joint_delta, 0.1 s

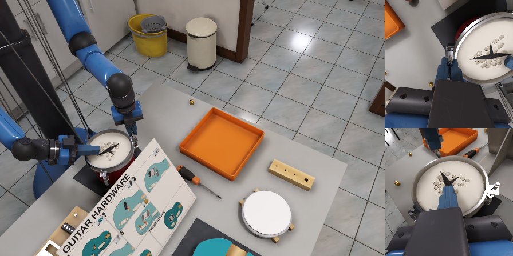R joints -13 13 69 64 -59 -83, 558 70 154, 27 86 -44, 95 -30 0, 0. L joints -1 25 80 0 -105 -17, 583 209 184, 0 0 -100, -31 -95 0, 8. Torso joints 830. Base. Camera 1319 -10 1100, -53 34 -78, 57 82 -3

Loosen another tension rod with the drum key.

R499502492493501502500 L500504494499499784492 B500500500
